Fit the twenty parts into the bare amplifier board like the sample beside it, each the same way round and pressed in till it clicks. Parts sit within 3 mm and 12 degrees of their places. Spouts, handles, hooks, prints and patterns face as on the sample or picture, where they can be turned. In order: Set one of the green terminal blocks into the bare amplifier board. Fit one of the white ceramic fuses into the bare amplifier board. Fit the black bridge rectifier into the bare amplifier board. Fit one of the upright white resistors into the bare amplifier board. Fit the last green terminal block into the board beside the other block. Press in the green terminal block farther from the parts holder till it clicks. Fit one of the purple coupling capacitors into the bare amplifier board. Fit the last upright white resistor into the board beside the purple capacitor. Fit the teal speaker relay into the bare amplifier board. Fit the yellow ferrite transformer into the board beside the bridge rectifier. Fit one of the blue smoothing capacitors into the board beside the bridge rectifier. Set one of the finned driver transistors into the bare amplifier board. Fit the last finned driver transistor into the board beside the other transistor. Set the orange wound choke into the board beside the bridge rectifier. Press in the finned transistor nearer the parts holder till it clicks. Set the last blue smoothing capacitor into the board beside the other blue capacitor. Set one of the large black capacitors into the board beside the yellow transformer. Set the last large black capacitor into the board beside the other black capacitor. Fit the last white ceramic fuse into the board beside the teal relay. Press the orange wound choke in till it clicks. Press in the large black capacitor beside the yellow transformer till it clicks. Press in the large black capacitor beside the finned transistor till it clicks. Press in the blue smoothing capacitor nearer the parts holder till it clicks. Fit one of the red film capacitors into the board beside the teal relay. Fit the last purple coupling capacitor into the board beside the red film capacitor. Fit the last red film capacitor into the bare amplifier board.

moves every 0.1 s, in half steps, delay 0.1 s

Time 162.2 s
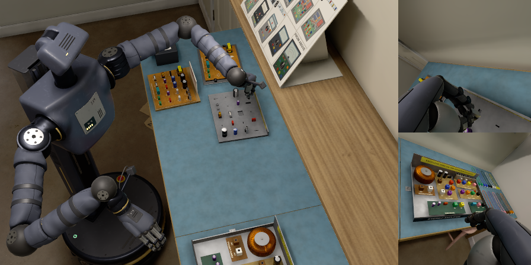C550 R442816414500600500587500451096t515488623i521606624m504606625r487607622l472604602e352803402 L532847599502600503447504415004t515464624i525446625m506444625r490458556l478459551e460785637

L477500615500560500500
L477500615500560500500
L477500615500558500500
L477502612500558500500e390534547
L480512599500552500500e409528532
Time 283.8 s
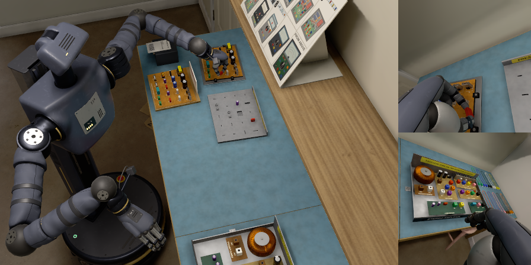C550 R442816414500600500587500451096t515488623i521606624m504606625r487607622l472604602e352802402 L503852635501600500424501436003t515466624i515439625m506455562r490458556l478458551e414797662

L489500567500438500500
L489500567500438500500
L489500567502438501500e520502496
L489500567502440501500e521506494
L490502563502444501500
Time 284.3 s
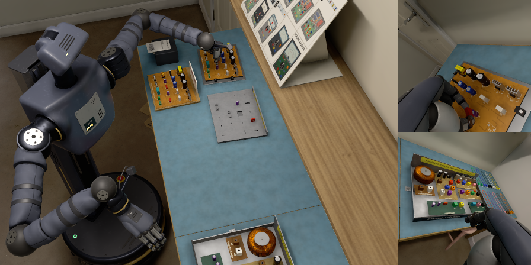C550 R442816414500600500587500451096t515488623i521606624m504606625r487607622l472604602e352802402 L499852654500600501474501403003t515466624i515439625m506455562r490458556l478458551e418797662

L492510552502452501500
L493520539500464500500
L496532523500478500500
L498540511502490501500
L499534504
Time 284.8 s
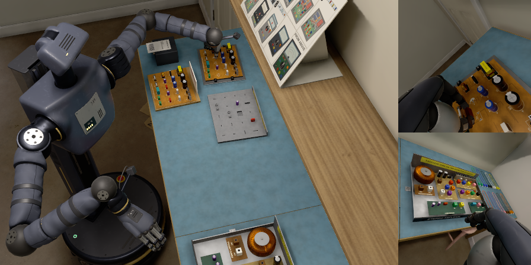C550 R442816414500600500587500451096t515488623i521606624m504606625r487607622l472604602e352802402 L497856667500600501514501401003t515466624i515439625m506455562r490458556l478458551e423796660

L500522500501500498500
L498510499
hold
hold
hold
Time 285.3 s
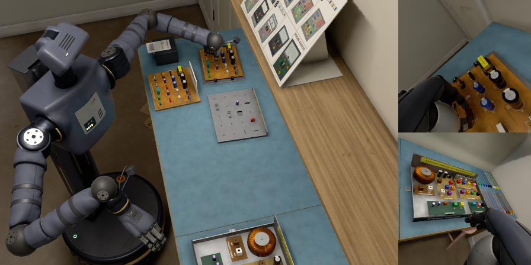C550 R442816414500600500587500451096t515488623i521606624m504606625r487607622l472604602e352802402 L497862667500600501515501401003t515466624i515439625m506455562r490458556l478458551e424796660

L503502500500498500500
L503504500
L501506498500498500500
L498506499
L500506500
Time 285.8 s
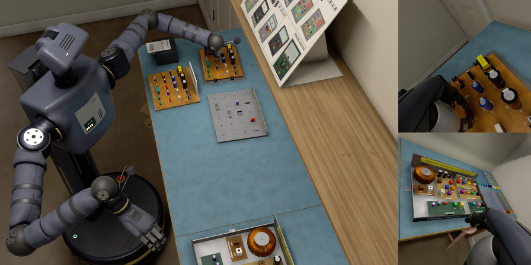C550 R442816414500600500587500451096t515488623i521606624m504606625r487607622l472604602e352802402 L498863667500600501516502401003t515466624i515439625m506455562r490458556l478458551e425796660

L500508500
L500510500
L500508500
L500504500
L500504500
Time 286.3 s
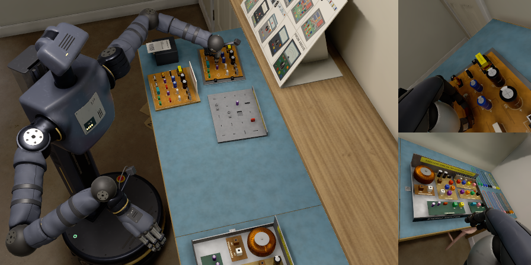C550 R442816414500600500587500451096t515488623i521606624m504606625r487607622l472604602e352802402 L497864667500600502516502401003t515466624i515439625m506455562r490458556l478458551e426795659

hold
hold
L500510500t503477491i504521492m500500501r500499500
L500516500t504472488i505526489
L502520501t504472487i505527488
L502526501
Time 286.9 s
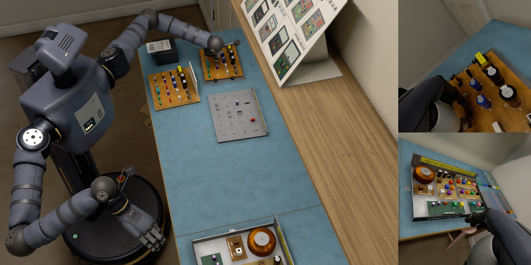C550 R442816414500600500587500451096t515488623i521606624m504606625r487607622l472604602e352802402 L497865667500600502516502401002t515464624i516439625m506455563r490457556l478458551e426795659

L502528501
L500532503
L500532503497500503500
hold
hold
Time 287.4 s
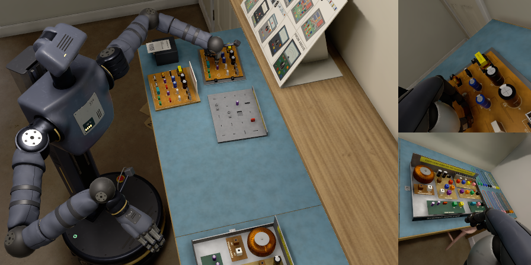C550 R441816413500600501587500451096t515488623i521606624m504606625r487607622l472604602e352802402 L498865667501600503517502401002t515464623i515439625m506455563r490457556l478458551e427795659

L500522503
L500514503
L500506503
L499502502t503479492i504521492
L499502502t501493498i501507498
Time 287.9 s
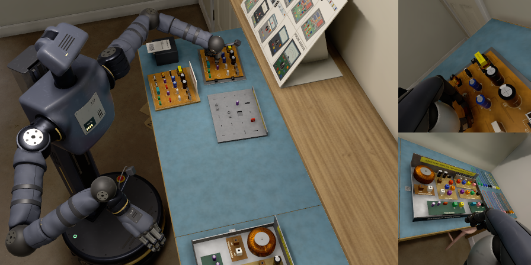C550 R442816414500600500587500451096t515488623i521606624m504606625r487607622l472604602e352802402 L498865667500600502516502401002t515464623i515439625m506455563r490457556l478458551e427795659

Lt500501500i500499500
Lt500502500i499498500
Lt500503500i500497500
hold
Li500498500
Li499498500
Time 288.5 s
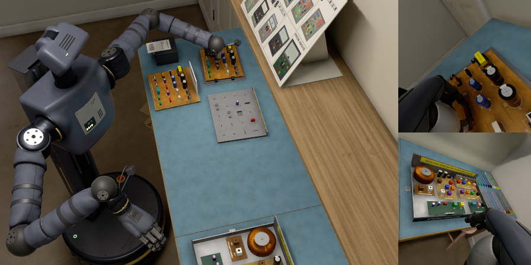C550 R442816414500600500587500451096t515488623i521606624m504606625r487607622l472604602e352802402 L498865667499600501516501401007t515468624i516435625m506455563r490457556l478458551e427795659

Lt500501500
hold
L500498500t500502500e497508500
L500488500i500499500
L501474498t500503500i500501500m500500502r500502502l500501501
L502458491i500501500m500503504r500501504l500501503
L506450481500502500500m500501507r500503505
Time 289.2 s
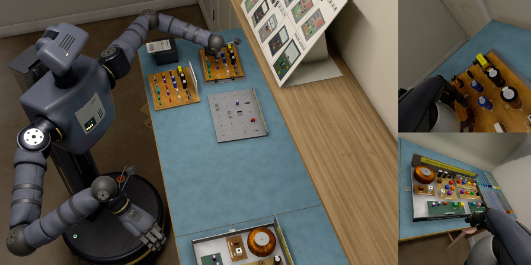C550 R442816414500600500587500451096t515488623i521606624m504606625r487607622l472604602e352802402 L498862667499600501517501401010t515470624i515434625m506455564r490458557l478459551e426796660

L514462459500506500500t500501501m500500504r500501506l501501506
L523480437500510500500t500501501m500500503
L531492416500512500500m500500502r500499503l500500503
L534498400502514501500r500500502l500500502
L535500393500514500500m500500502r500500502
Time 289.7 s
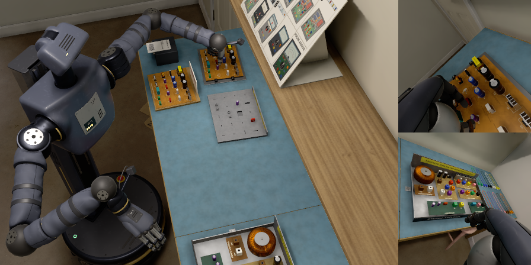C550 R442816414500600500587500451096t515488623i521606624m504606625r487607622l472604602e352802402 L503854653500600501510501400011t514472624i515434625m507457570r490460564l478460558e432794658

L536500391500514500500m500500502
L536500391500516500500m500500502l501501501
L537500394500516500500m500500502e571474445
L537502394500514500500e571470440
L537504394500514500500m500499502
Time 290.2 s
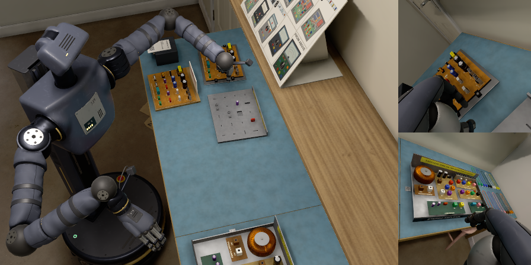C550 R442816414500600500587500451096t515488623i521606624m504606625r487607622l472604602e352802402 L513854623500600502495502400011t514472625i515434625m507457573r490460566l479461560e451787646

L532512406500512500500
L527522420499510502500
L519520445498508499500
L510514467498506499500
L505508486
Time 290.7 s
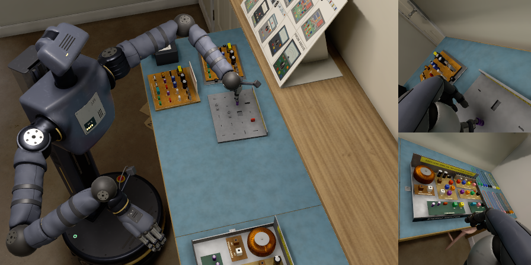C550 R442816414500600500587500451096t515488623i521606624m504606625r487607622l472604602e352802402 L521858599500600503485503401012t514472625i515434625m507456574r490460566l479461560e467783629

hold
hold
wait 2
L496506502
L493514499
L493520499
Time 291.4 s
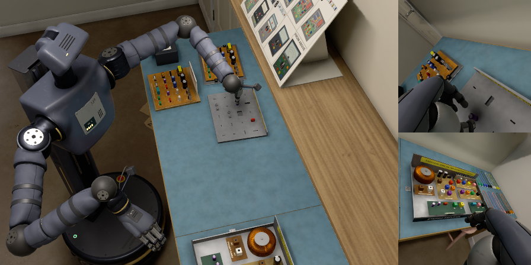C550 R442816414500600500587500451096t515488623i521606624m504606625r487607622l472604602e352802402 L521860598500600502484502401012t514472625i515434625m507456574r490460566l479461560e468784628

L497518500
L500512500
L500508500
hold
hold
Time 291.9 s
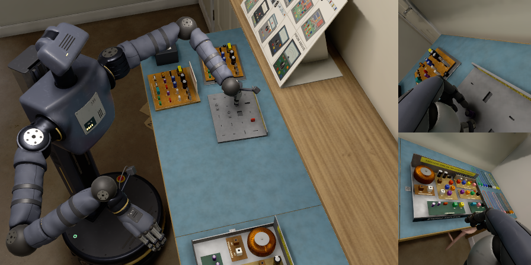C550 R442816414500600500587500451096t515488623i521606624m504606625r487607622l472604602e352802402 L520864598500600502484502401012t514472625i515434625m507456574r490460566l479461560e468785627

Lt500495500i500503500
Li500504500
Lt500495500
Lt500495500i500504500
Lt500495500i500504500
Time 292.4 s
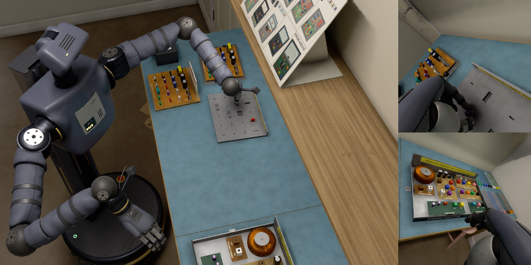C550 R442816414500600500587500451096t515488623i521606624m504606625r487607622l472604602e352802402 L520864598500600502484502401005t515467625i515438625m507456574r490460566l479461560e468785627

Lt500495500i500504500
Lt500499500
Lt501494498i501506498m499500499r500500499l500500499
Lt502487495i502512496m500500497r500500497l500500497
Lt502482493i503516494
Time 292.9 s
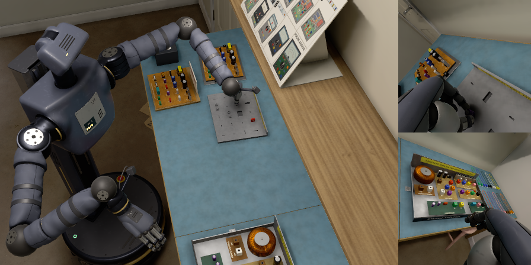C550 R442816414500600500587500451096t515488623i521606624m504606625r487607622l472604602e352802402 L520864598500600502484502401001t515464625i516441625m506456574r490460566l479461559e468785627

Lm500500497r500500497l501500497
L500492500i503516494m500500497r500500497l501499497
L500484500m500500497
L499478502m500500497r500500497l500500498
L498474506m500500497r500500497l500500498
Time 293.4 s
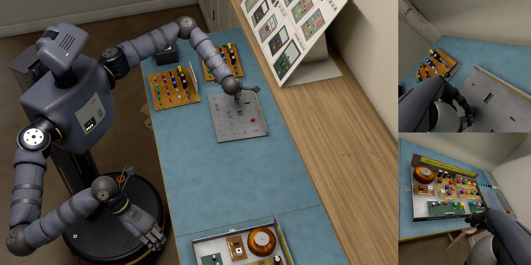C550 R442816414500600500587500451096t515488623i521606624m504606625r487607622l472604602e352802402 L520861598500600502484502401000t515462624i517441625m507456569r490460561l479460555e468785628

L494460519
L488448538m500500497r500499498l500499498
L480458562500498500500
L474476581t503484494m500500497r500499498
L471492597500498500500
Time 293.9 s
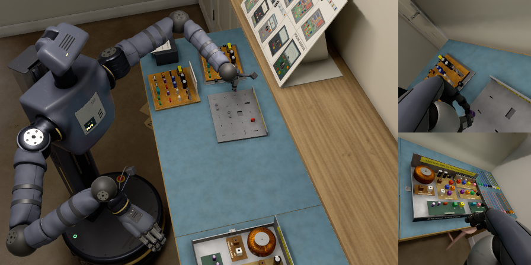C550 R442816414500600500587500451096t515488623i521606624m504606625r487607622l472604602e352802402 L517851608500600502484502401000t515462624i517441625m507456565r490459558l479460552e461784637

L469498603500496500500m500499498r499499499l500499499
L467500604
L469500603
L469500603500498500500r500498499
L469500606500496500500e422534535
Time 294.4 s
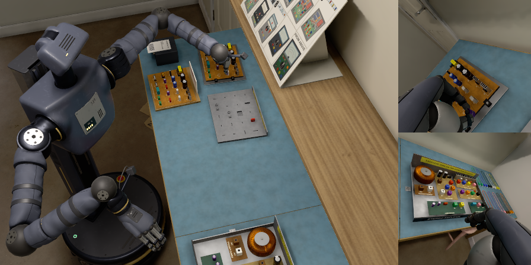C550 R442816414500600500587500451096t515488623i521606624m504606625r487607622l472604602e352802402 L509850637500600502486502401000t515462624i517441625m507455563r490458556l478459551e440790653

L469502606503496500500e424534529
L469502603e431530522
L467500601500498500500e439524516
L470500596500496500500e444516512
L477510578e462512507
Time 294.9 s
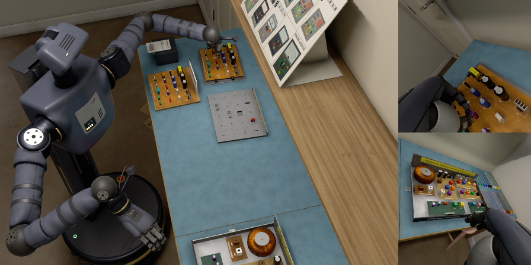C550 R442816414500600500587500451096t515488623i521606624m504606625r487607622l472604602e352802402 L500850666500600502489501401000t515462624i517441625m507455563r490457556l478459551e420799661

L483522556
L490532533
L494540516
L499532504
L500520500
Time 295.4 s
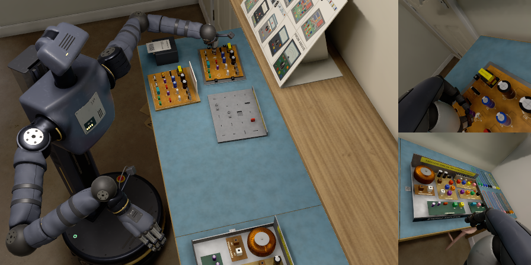C550 R442816414500600500587500451096t515488623i521606624m504606625r487607622l472604602e352802402 L496858677500600502490502401000t515462624i517441625m507455563r490457556l478459551e414801662

L500510500
hold
hold
Lt504484494i502517493
L501500498500498500500
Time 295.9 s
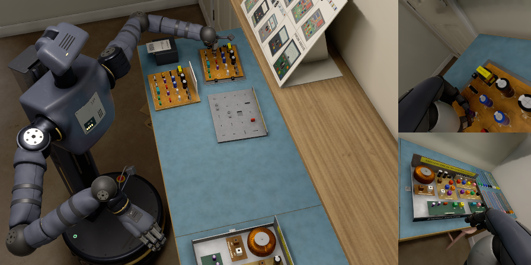C550 R442816414500600500587500451096t515488623i521606624m504606625r487607622l472604602e352802402 L496860677500600502490502401000t515462624i517441625m507455563r490457556l478459551e414801662

L500502497504490498500
L498504496508484499500
L500504497506488500500
L500506500
L500508500
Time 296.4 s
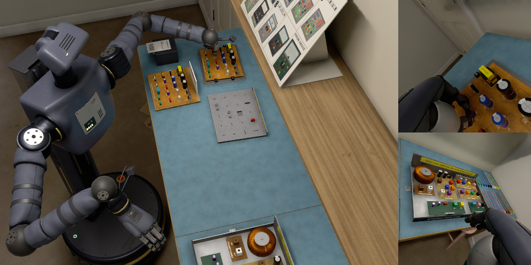C550 R442816414500600500587500451096t515488623i521606624m504606625r487607622l472604602e352802402 L496861677500600506499506400000t517463624i517442625m507455563r490457556l478459551e417800661

L500510500
hold
hold
L499506502t501484495i502516494
hold
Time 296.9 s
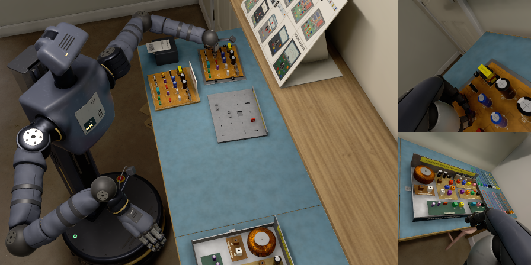C550 R442816414500600500587500451096t515488623i521606624m504606625r487607622l472604602e352802402 L496862677500600506499506400000t517463624i517442625m507455563r490457556l478459551e417800661

hold
L499502502
L499496502
L499492502
L500490500
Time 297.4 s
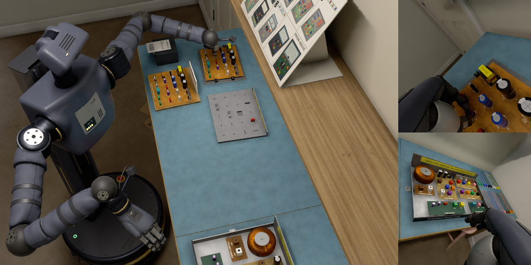C550 R442816414500600500587500451096t515488623i521606624m504606625r487607622l472604602e352802402 L496862677500600506499506400000t516463625i516442625m507455563r490457556l478459551e417800661

hold
L500496500
L500498500
hold
hold
L500502500499510502500
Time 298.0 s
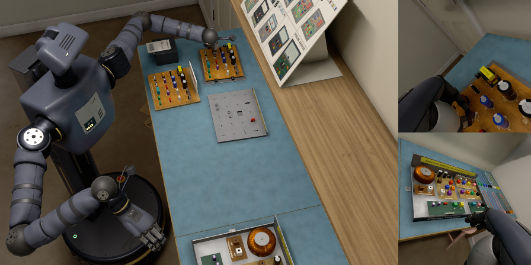C550 R442816414500600500587500451096t515488623i521606624m504606625r487607622l472604602e352802402 L496860677500600506498506400000t516463625i516442625m507455563r490457556l478459551e417799662

L500504500497520500500
L500506500497516500500e482508503
L499506502
L500508500
L500510500
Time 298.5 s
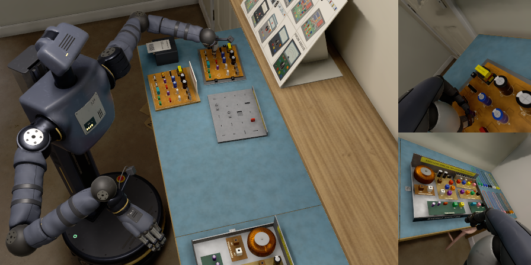C550 R442816414500600500587500451096t515488623i521606624m504606625r487607622l472604602e352803402 L496861677500600504488504401000t516463625i516442625m507455563r490457556l478459551e414801662

hold
hold
Lt501488496i502513496
Lt500496499i501504499
Lt500501500i500499500
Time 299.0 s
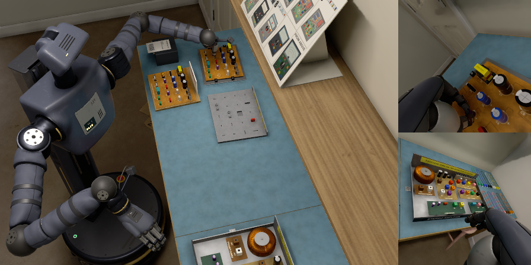C550 R442816414500600500587500451096t515488623i521606624m504606625r487607622l472604602e352803402 L496863677500600504489504401000t516463625i516441625m507455563r490457556l478459551e414800662

L500500500t500502500i500498500
Lt500503500i499497500
Lt500504500i499496500
hold
Lt500504500i500499500m500502503r500502504l500500503
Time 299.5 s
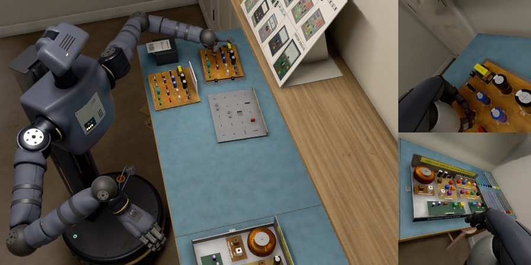C550 R442816414500600500587500451096t515488623i521606624m504606625r487607622l472604602e352803402 L496863677500600504489504401005t516466625i515438626m507455563r490457556l478459551e414800662

Lm500501503r500501503l500501503
Lm500501508r500502507l501502506
Lm500500505r500501504l500501503
Lr500500504l500500503
L500498500m500500502r500500502l500500502
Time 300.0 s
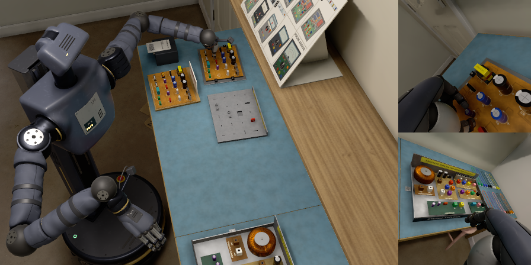C550 R442816414500600500587500451096t515488623i521606624m504606625r487607622l472604602e352803402 L496863677500600504489504401008t515470625i515436626m507457569r490459562l478460556e414800662

L502490501494500500500r500500502
L503482503492502501500m500500502r500500502
L502482501494500500500m499500502r500500502l501500501
L500486500m499500502r500501501
L500490500m500500502r500501501
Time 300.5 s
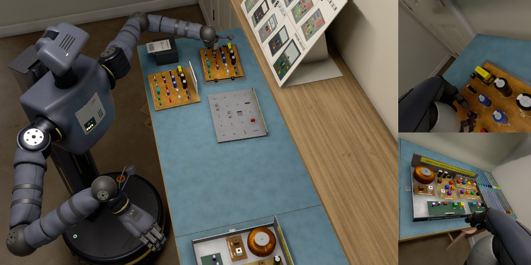C550 R442816414500600500587500451096t515488623i521606624m504606625r487607622l472604602e352803402 L497859677500600500488500401008t515470625i515436626m506457572r490459565l479460559e414801662

Ll500501501
hold
hold
Lt499494500i500505500
hold
Lt500494500i501506500
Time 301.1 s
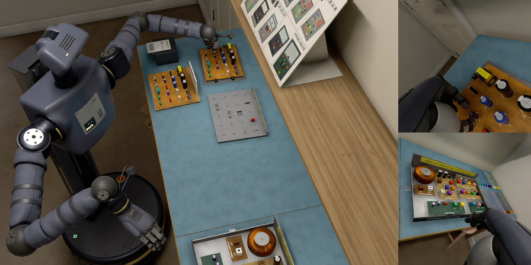C550 R442816414500600500587500451096t515488623i521606624m504606625r487607622l472604602e352803402 L497859677500600500488500401005t515468625i515438626m507457574r490460566l479461560e414800662

Lt500494500i501506500
Lt500494500i501506500
Lt500494500i500506500
L500502500t500495499i500505499
L500508500t502485494i503515494m500500498r500500498l500499498
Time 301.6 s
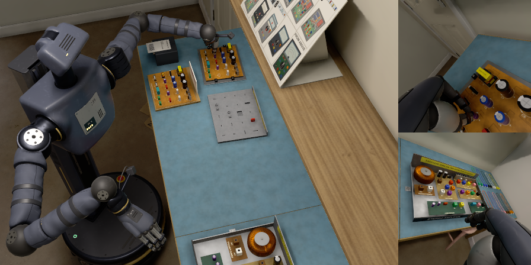C550 R442816414500600500587500451096t515488623i521606624m504606625r487607622l472604602e352803402 L497859677500600500488500401000t515459625i516446626m507457574r490460566l479461560e414800662

L500516500t503474488i505526487m500500497r500500497l501500497
L500524503t502481492i503519492m500500497r500500497l501499497
L499528502m500500497r500500497l501499497
L497536503t504471486i505529485m500500497r500500497
L497542503t505468483i506532481m500500497r500500497l500500498
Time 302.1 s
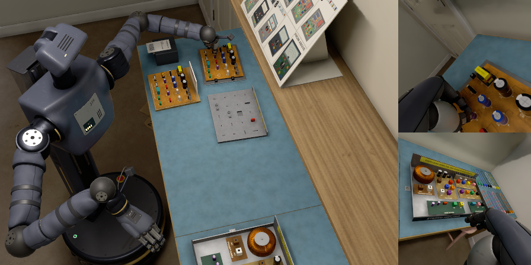C550 R441816413500600501587500451096t515488623i521606624m504606625r487607622l472604602e352802402 L497860677501600501488501401000t515457624i518449626m507457570r490460562l479460556e414800662

Lm500500497r500500497l500500498e498510499
L497530503m500500497l500500498
L497512503496500505500m500500497r500499497l500499498
L497494503i507532481m500500497l500499498
L499480502m500499498
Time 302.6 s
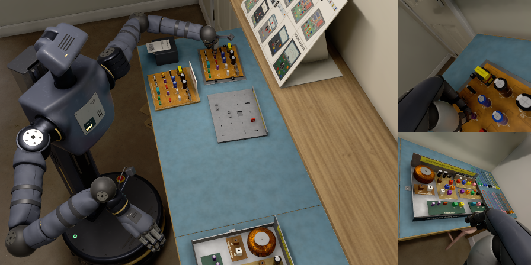C550 R442816414500600500587500451096t515488623i521606624m504606625r487607622l472604602e352803402 L497860677500600500488500401000t513456624i517449625m507457565r490459558l479459553e414801662

L497470500m500499498r499499499l500499499
L496470499t507471486i506528484m500499499r499499499l500499499
L498482499t508469483i507531481m500499499
Lr500499499
L502500501r500498499
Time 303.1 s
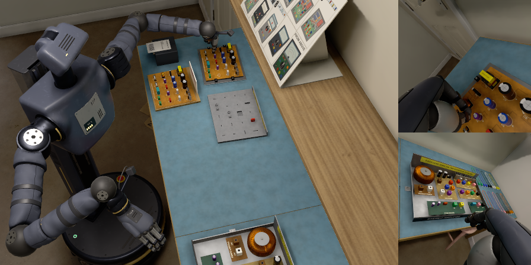C550 R442816414500600500587500451096t515488623i521606624m504606625r487607622l472604602e352802402 L496855677500600500488500401000t511456623i517450625m507455563r490458556l478458551e413800662

Li506531482
Lt508469484
Lt508473486i506527485m500500499r500499499l500500499
L501500498t507478489i505523488m500499498r500499498
L505498488t506487493i503514493m500500501r500501501l500500501
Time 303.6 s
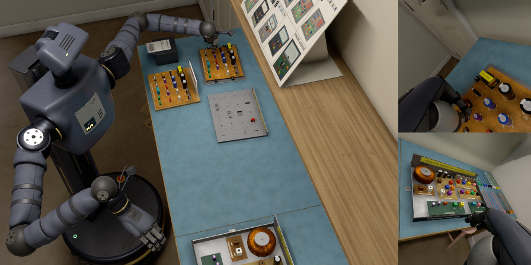C550 R442816414500600500587500451096t515488623i521606624m504606625r487607622l472604602e352802402 L497855677500600500488500401000t510455623i517450625m507455562r490456555l478458550e413800662

L508496475500498500500t504503498i501496500m500501506r500501504l501501503
L518496452500494500500t503515500i500483502m500501509r500501508l501502506
L528498429503492500500t502515501i500485502m500501506r500502506l501503507
L535500411503492500500i499489501m499500506r500501504
L539500401502490501500t500505501m500501505r500500502l500501504
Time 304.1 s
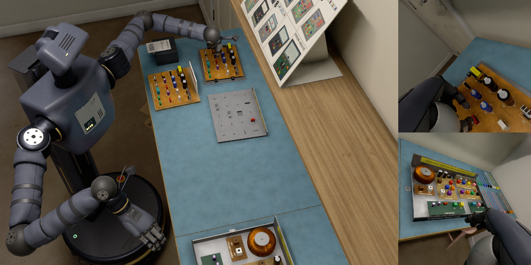C550 R442816414500600500587500451096t515488623i521606624m504606625r487607622l472604602e352802402 L501854665500600501493501400009t514470623i517435627m507456570r490458562l479461557e420798661

L540498397502490501500t500501500m500500502r500500502
L539498394502490501500t500499500m500500502r500500502
L539500394500488500500
L539500394501488498500i499500500r500501501
L541500395502490501500r500501501
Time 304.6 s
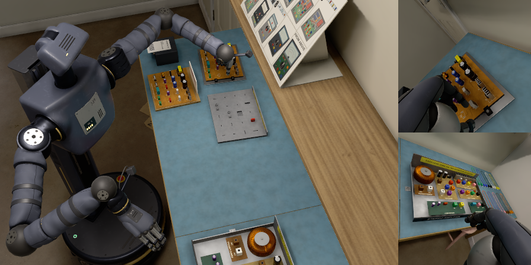C550 R442816414500600500587500451096t515488623i521606624m504606625r487607622l472604602e352802402 L512854635500600503503503400011t514471624i516434626m506456574r490459565l478461560e444789651

L541500395502490501500
L539500394500490500500t501499501
L539498394500490500500e572482411
L541500395503490500500e567482402
L541498395503490500500e561486394
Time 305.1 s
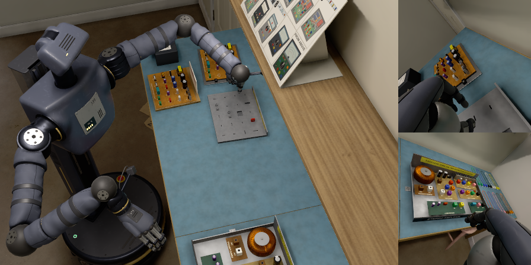C550 R442816414500600500587500451096t515488623i521606624m504606625r487607622l472604602e352802402 L524854606499600505513505401010t515471625i515434626m506456574r490460566l478461560e467783629

L539502394502490501500
L540506397500490500500
L535518408500492500500
L529528424501492498500
L520526446501494498500
